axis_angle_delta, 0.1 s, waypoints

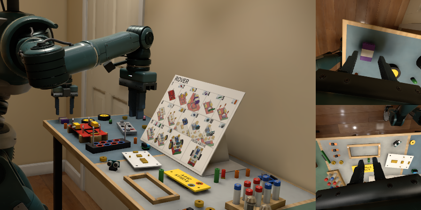R 278 -423 221, 0 0 -100, -19 98 0, 22. L 303 359 51, 0 -1 -100, 100 -3 0, 52. Base. Camera -204 -1395 471, 48 85 -20, 87 -48 5

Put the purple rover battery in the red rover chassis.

right position: 0.0 0.0 0.0
left position: -0.1 0.0 -0.4; rotation: -0.64 -0.44 0.62 0.2
base: 0.0 0.0 0.0
